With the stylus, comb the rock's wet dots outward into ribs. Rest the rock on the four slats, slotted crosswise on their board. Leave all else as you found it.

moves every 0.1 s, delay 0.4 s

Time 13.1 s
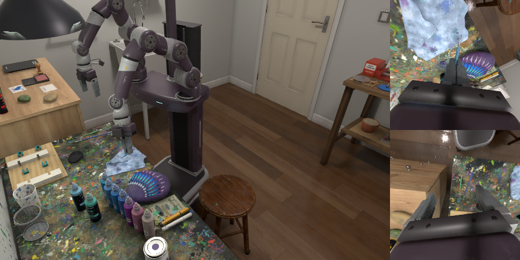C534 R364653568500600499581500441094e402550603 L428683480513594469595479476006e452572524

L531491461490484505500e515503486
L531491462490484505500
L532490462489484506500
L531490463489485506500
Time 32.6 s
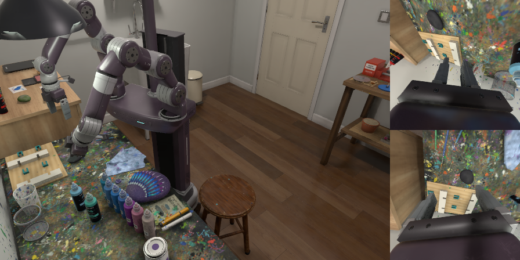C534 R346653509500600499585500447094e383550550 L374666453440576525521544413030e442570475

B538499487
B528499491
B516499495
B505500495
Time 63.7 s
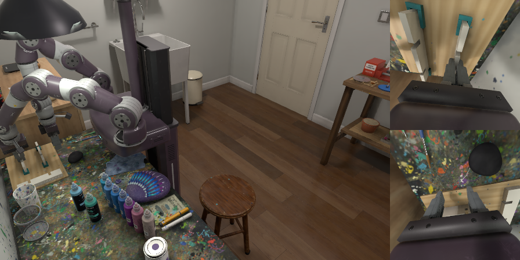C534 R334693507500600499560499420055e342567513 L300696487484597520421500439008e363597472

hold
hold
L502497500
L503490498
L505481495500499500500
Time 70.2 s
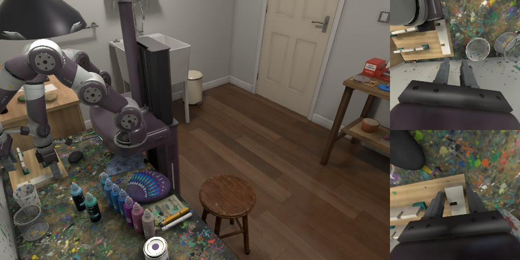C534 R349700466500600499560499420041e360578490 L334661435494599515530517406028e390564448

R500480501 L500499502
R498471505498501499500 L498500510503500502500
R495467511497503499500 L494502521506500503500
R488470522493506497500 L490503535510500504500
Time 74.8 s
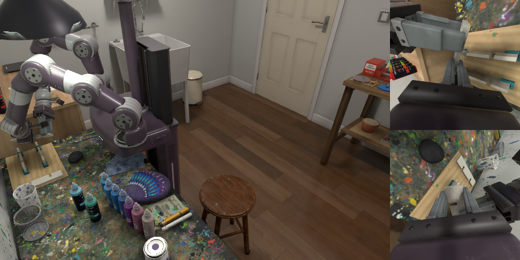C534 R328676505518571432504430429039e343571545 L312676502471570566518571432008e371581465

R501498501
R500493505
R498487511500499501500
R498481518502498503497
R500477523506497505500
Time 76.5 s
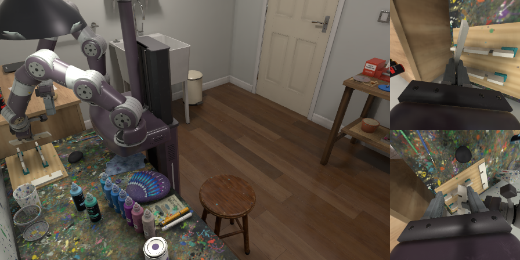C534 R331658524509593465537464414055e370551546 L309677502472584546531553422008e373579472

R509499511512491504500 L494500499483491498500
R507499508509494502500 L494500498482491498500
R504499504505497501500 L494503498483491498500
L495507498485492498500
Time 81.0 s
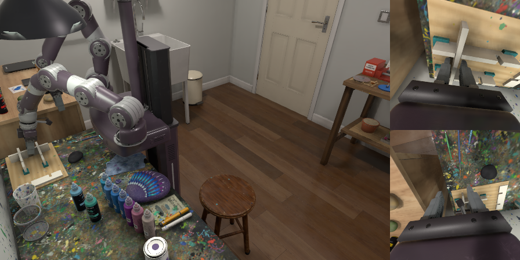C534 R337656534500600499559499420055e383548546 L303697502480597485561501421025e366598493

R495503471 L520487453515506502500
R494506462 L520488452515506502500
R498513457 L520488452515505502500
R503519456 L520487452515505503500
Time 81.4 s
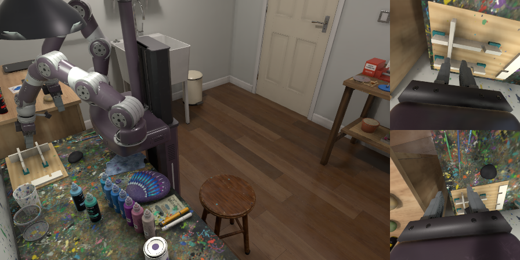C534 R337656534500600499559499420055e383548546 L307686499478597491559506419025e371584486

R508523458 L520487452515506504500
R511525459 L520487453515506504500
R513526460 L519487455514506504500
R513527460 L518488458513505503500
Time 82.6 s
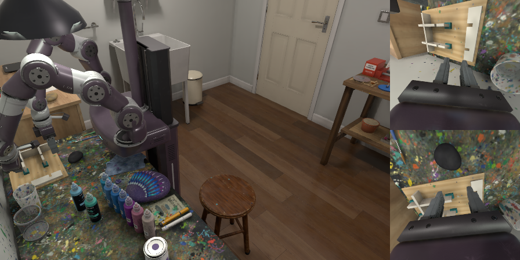C534 R344683483500600500559500420055e362564511 L329672446469581549536558427028e386572439

R503505491499500501500
R501501497
hold
hold
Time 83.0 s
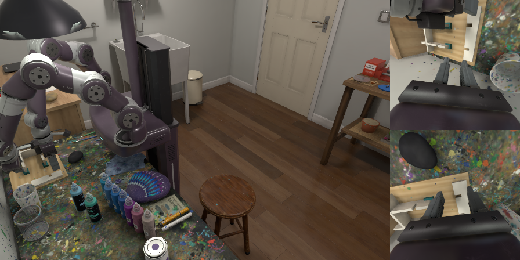C534 R348693469500600500559500420055e362574498 L329672446469581549536558427028e386572439

hold
hold
R500499502 L500500501
hold
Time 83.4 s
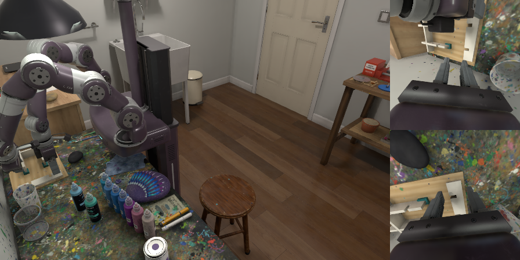C534 R349694466500600499559500420055e362575496 L329672446469581549536558427028e386572439

hold
R500499501 L500499501
hold
hold
R500505501
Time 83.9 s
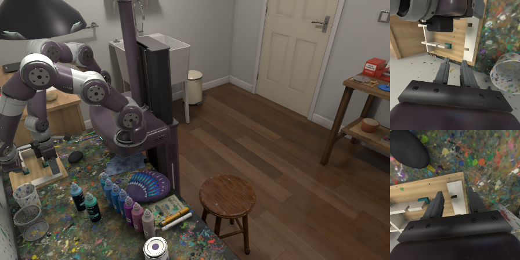C534 R349694467500600499559500420055e362575496 L329672446469581549536558427028e386572439

R501510500
R501513500
R500514500
R500514500
R501511501
R501506501
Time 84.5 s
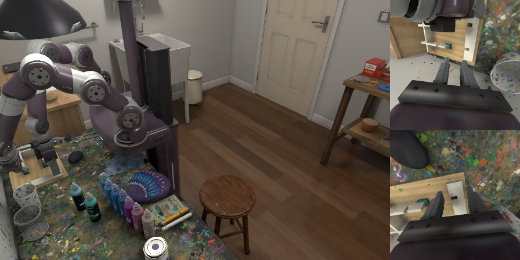C534 R349697467500600499559500420055e362577495 L329672446469581549536558427028e386572439

hold
hold
R501500501500500500479
hold
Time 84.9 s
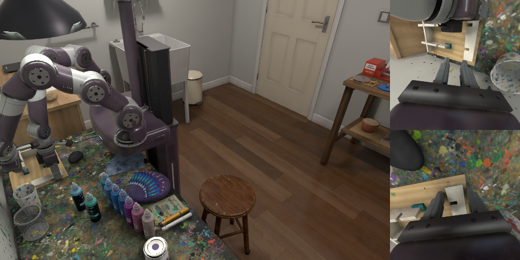C534 R349703467500600499559500420055e360581492 L329672446469581549536558427028e386572439

hold
hold
R500497501
R500491500500500500492
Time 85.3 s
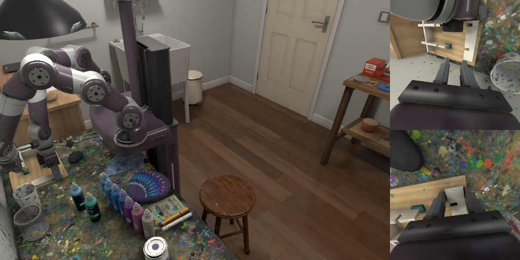C534 R349703467500600499559500420039e360582492 L329672446469581549536558427028e386572439

R500483501499500500500
R499475503498500499500
R497470507497500498500 L500499503
R491473515493501496500 L498498509501500501500
R485480524489502494500 L496497518503500501500
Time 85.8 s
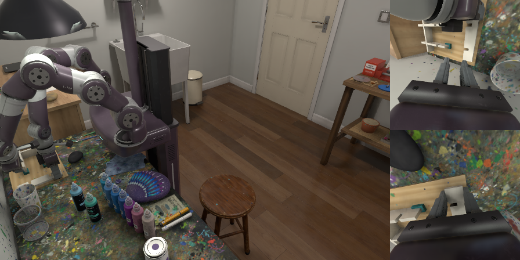C534 R348702466500600499559500420039e361581492 L329672446469581549536558427028e386572439

R482485529486503493500 L492495530505500503500
R481488530485503493500 L489493540507500504500
R481489530485503493500 L488492546508500505500
R481489530485503493500 L488491548508500505500
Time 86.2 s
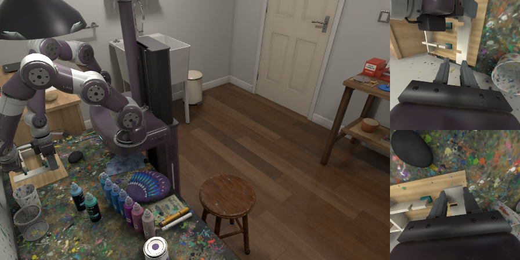C534 R347692468502600495559495420039e360572501 L328672447469581549536558427028e386572440

R481489529485502493500 L488491546508500505500
R481489529486502492500 L489492542508500505500
R481488529486502492500 L491494533506500504500
R483489528487502492500 L494495523505500503500
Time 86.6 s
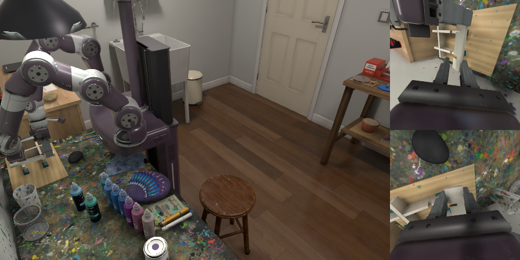C534 R339686481512596474554472421039e356570521 L324670461466576556533565432028e384572446

R486491523490501494500 L498496512
R491494516493501496500
R497497508496500497500
hold
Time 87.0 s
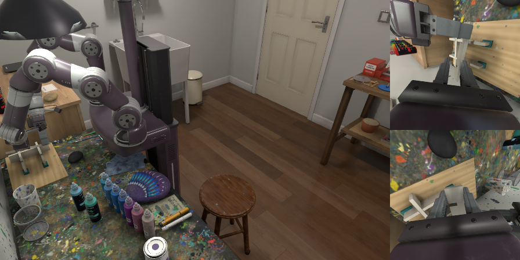C534 R329680495522584450545446429039e350572535 L318667481461566564528575440028e381573453

hold
hold
R501499500
hold
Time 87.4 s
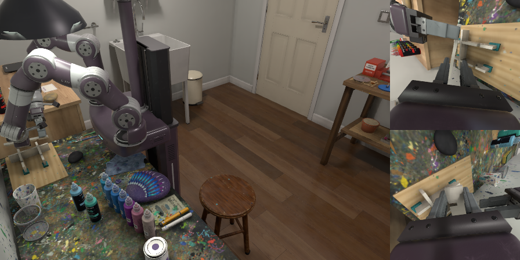C534 R324678502526576440540435435039e344575541 L317666484460564565527577442028e381573454

R501499499
L502499499
R502499499
hold
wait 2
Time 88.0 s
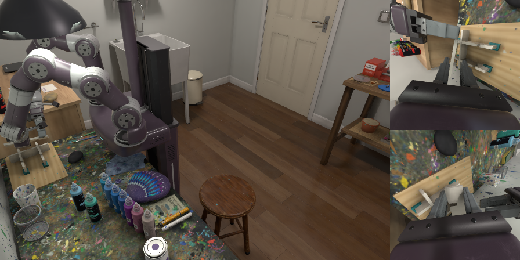C534 R324678502527576440540435435039e344575541 L317666484460564566527577442028e381573454

L498502505
L494506510
L490510515
L488512517501501500500
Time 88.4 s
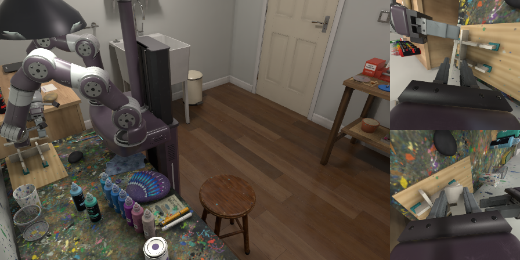C534 R325678502527576440540435435039e344575541 L318666484460564566527577442028e381573454

L490512517
L492512514
L494510512
L496508509
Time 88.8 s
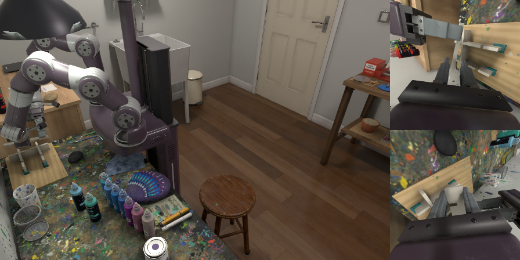C534 R324678502527576441540435435039e344575541 L314669488460564566527577442028e378576456

L498503505
hold
L501499500
L501499500500500500472
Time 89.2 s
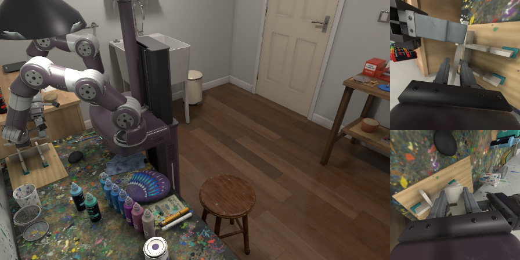C534 R324678502527576440540435435039e344575541 L310675494461564567527577442028e373582460

hold
hold
hold
R501499499500500501528
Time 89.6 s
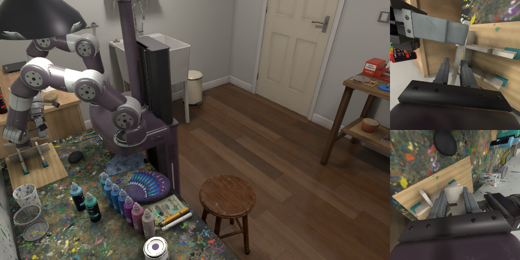C534 R324678502527576440540435435039e344575541 L310675495461564566527577442027e373583460

hold
hold
hold
R501498501
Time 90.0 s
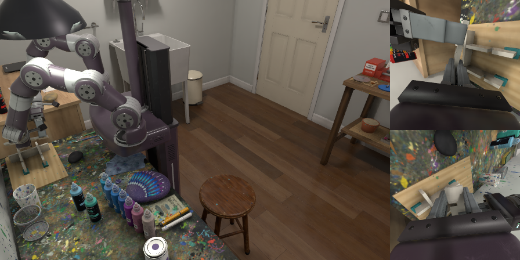C534 R324678502527576441540435435039e344575541 L310675495461564566526577441008e373583461

R499493505
R498486510500501499505
R501483514503504498500e505485507 Le501500500
R507483516506507496509e508480506 L502499499e502501500
R515489512508510493500 L503500498497499498500
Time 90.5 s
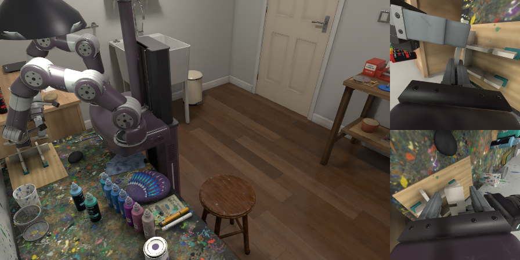C534 R324678502527576441540435435067e344574541 L310675495461564566527577442008e373583460

R520496507509512492506 L503501497493499495500
R522500505509513492500 L504503496489498492500
R522501505510514492504e509488498 L504503495487498490500e503494506
R520502505510514493500 L504502495485497489500
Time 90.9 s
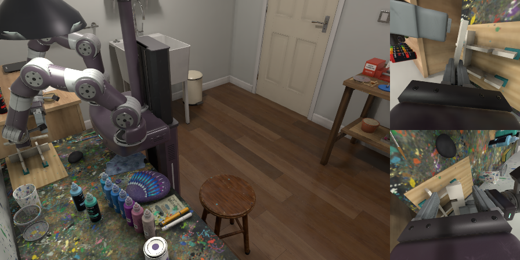C534 R325671508526578442535437431080e347568544 L310675495461564566527577442008e373583460

R518502505510514493500 L504502494484497489500
R516502505509514493500 L505503494485497489500
R513503505509514493500 L505502494485497489500
R511503505509514494500 L505502493484496490500
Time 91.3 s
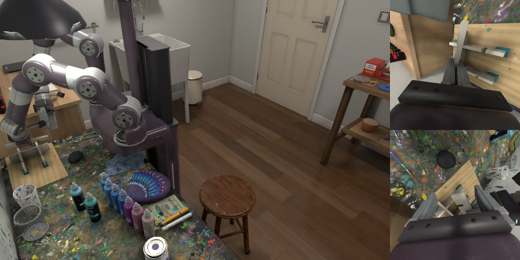C534 R333671511524582448512444418090e353563544 L311677494467576556536565433008e374580463

R510503505509515494500 L504501493484496490500
R510504505509515494500 L505501494484496490500
R510504505509515495500 L505502493484497490500
R510504505509515495500 L505504493484497491500
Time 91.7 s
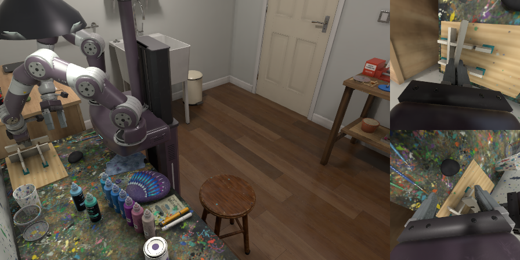C534 R339672513522586454492455411090e357560543 L312678492478589539547545424008e374578469

R510503505509515496500 L505508494485497492500
R509503505508515496500 L504513496491498495500
R509504505508516496500 L504516498496499498500
R509504505508516497500 L503511500
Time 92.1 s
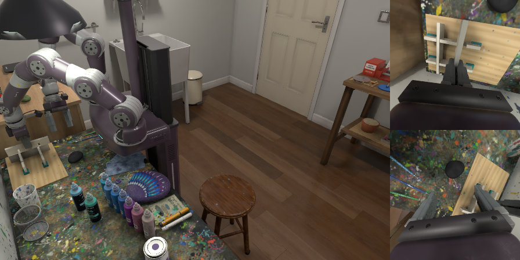C534 R343674515520590462465470411090e358559542 L314679489492599514557516420008e372579474

R510503505509516497500
R510503506508516497500
R509503505508515498500
R508503504507513498500
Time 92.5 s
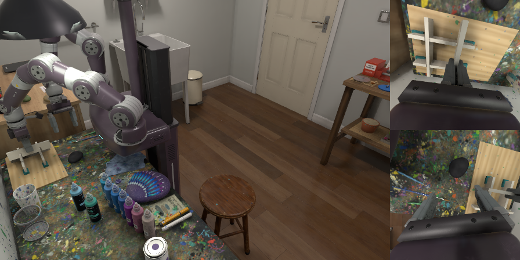C534 R346676518518593469443484419090e359557541 L315684487500600500561500420008e369585478

R506502503505509499500
R504501502502505499500
hold
hold
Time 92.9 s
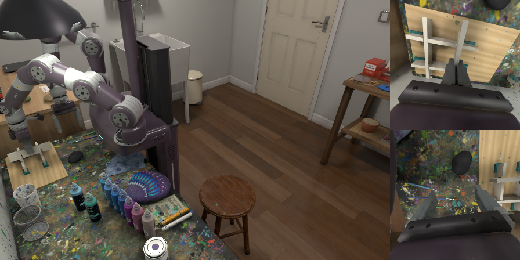C534 R350678520515596477425496434090e360556539 L315685487500600500561500420008e369585479

R502499499 L499502497
L498505495501499500500
L499506496
R501499500 L500507498
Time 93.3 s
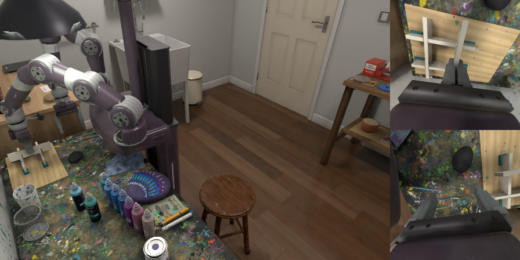C534 R351679521515597479419500441090e360556538 L315685487500600500561500420008e369585479

L501510499
L502512500
L501510500
L501507500
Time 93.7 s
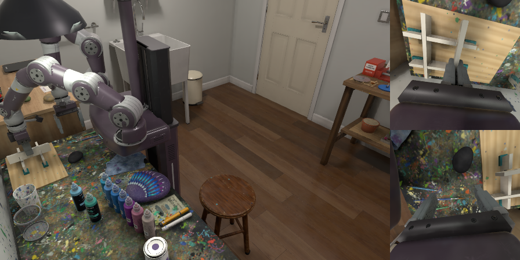C534 R351679521515597479419500441090e360556538 L314687486500600501561500421008e368587478

L501506500
L502506500
hold
hold
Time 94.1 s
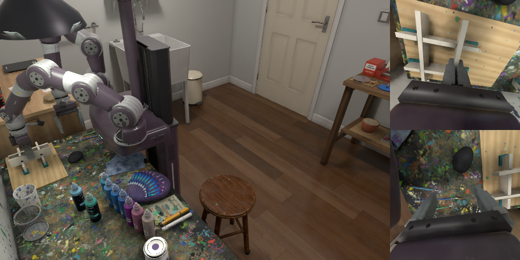C534 R351679521515597479419500441090e360556538 L314692486500600501561500421008e366590478

hold
L501503500
L501508500
L501510499
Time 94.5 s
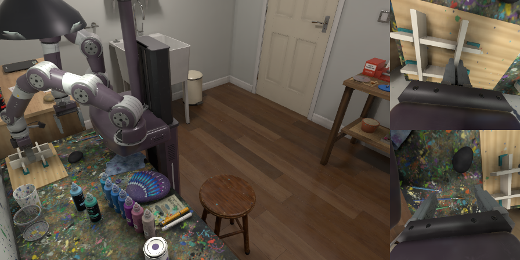C534 R351679521515597479419500441090e360556538 L314695486500600501561500421008e366592478

L501510499500500500517
hold
hold
L501499500
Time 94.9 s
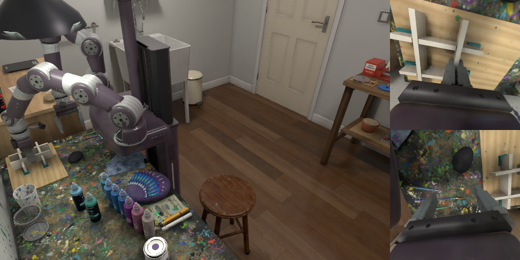C534 R351679521515597479419500441090e360556538 L314697486500600501561500421008e365593478

L501498500
L501490500
L502480499501500500510
L509471498501496500500
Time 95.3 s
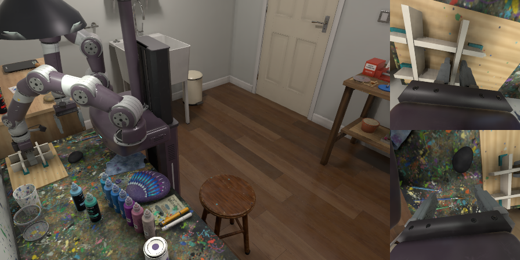C534 R351679521515597479419500441090e360556538 L314700486500600501561500421025e364595478

L518469496501492500529
L528480493502487500500
R501498500 L536492491504483500520
R498494501 L540499491504481500500
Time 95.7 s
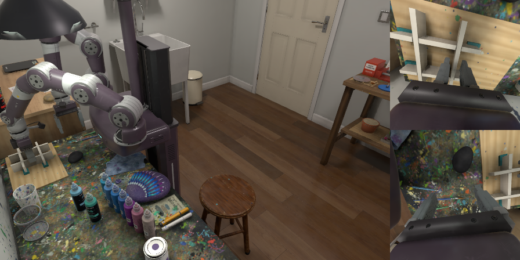C534 R351679521515597479419500441090e360556538 L314696486500600501561501421027e365592478

R495490502 L540500490504480499513
R491490499e504494502 L540501489504480499500
R487495495e501499500 L540501486504481499503
R487507490e490509493 L540502482504481498500e509493492
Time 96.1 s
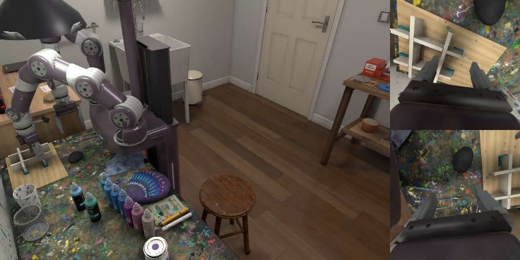C534 R351678521515597479420500441090e360556538 L327687483498600505577505436076e372580475

R490518485 L538503480504482498500
R493519486 L531503482503486499500
R496513491500500501500 L523502486502490499500
R498506496 L513501493501494499500
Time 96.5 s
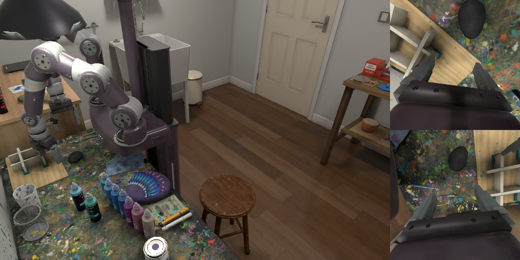C534 R347675521515597479419499441090e360554539 L341688478497599510591507458092e380572471

L506500498
R501499500 L502500500
hold
hold
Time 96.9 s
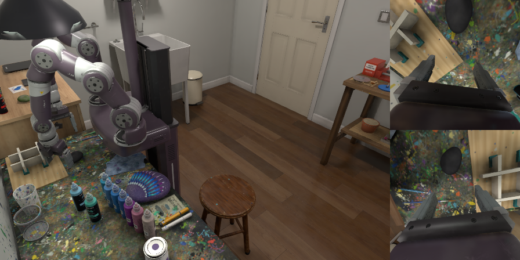C534 R344683515515597480420500441090e353560534 L354690471496599514597507479092e384569464

hold
B500500504
B500498517
B500496534
B501495549
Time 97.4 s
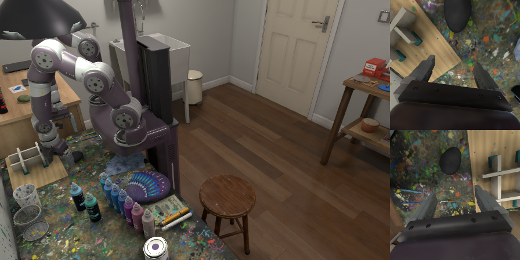C534 R343683515514597479420499441090e353561534 L355690470496599514598507481092e384569464

B501494560
B501494566
B500494565
B500494558
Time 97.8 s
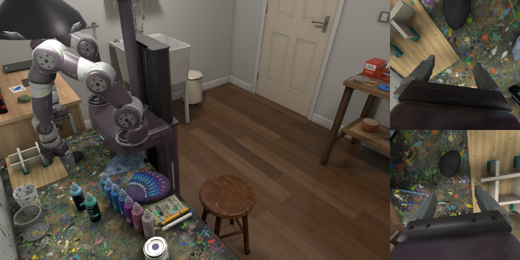C534 R343683512515597480423499437090e352561531 L357690468495599514599507486092e386569463

B500495547
B501497532
B499499516
B491501514
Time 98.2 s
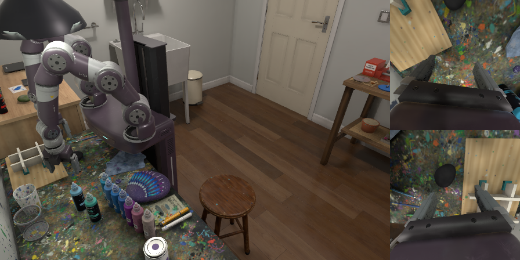C534 R343683498519597483436499423090e349561519 L365690458493599513600507504092e395569458

B477504527
B464505542
B458506547
B463505542
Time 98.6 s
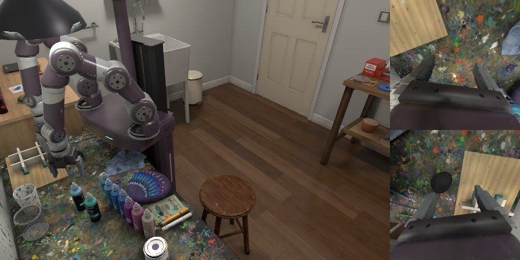C534 R345683492520597486444499417090e348561513 L371690454491599512599507515092e400569457

B477503528
hold
hold
hold
